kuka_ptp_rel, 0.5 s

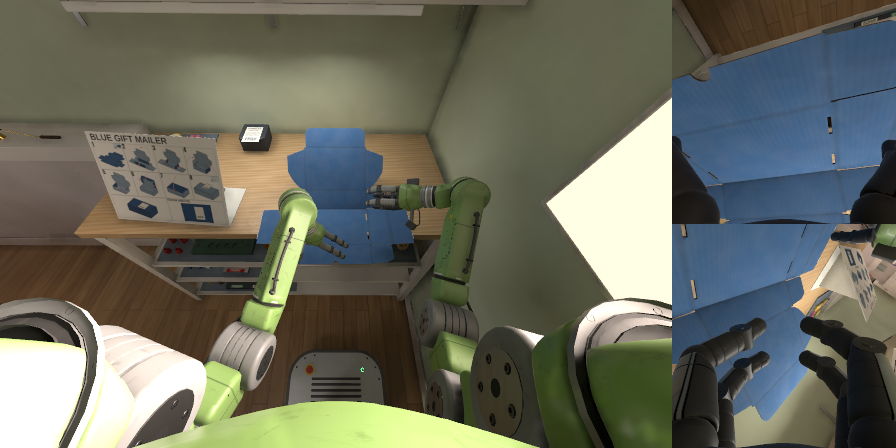R joints 17 -9 53 73 101 -119 -57, 555 -109 1017, 37 79 -49, -37 61 71, 30, tips 18 -23 147, 18 23 147, -18 23 146, -18 -23 147. L joints -18 -27 70 73 48 -131 -41, 464 78 897, 20 -7 -98, 29 96 -1, 126, tips 18 101 127, 18 -102 129, -18 -102 129, -18 101 130. Torso joints 701. Base. Head 0 55. Camera 93 11 1537, 58 -1 -82, 0 -100 1

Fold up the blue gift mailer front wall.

R: PTP_REL {A1 -0.47, A2 -1.26, A3 0.74, A4 1.40, A5 -0.32, A6 0.03, A7 0.62}
R: GRIP(30.0)
L: PTP_REL {A1 0.51, A2 -1.46, A3 0.46, A4 1.42, A5 0.38, A6 -0.14, A7 -0.30}
SET_base({forward 2.8, left -2.6, turn_left -0.01})
